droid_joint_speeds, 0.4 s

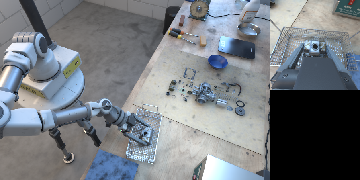R joints 65 81 60 126 -159 42 89, 548 -34 927, 73 15 -67, 20 -98 0, 74. Torso joints 406. Camera 644 -350 1699, -25 54 -80, 91 42 0

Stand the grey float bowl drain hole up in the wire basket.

[0.00, 0.02, -0.01, -0.01, -0.02, 0.01, 0.01, 0.00, 0.000]
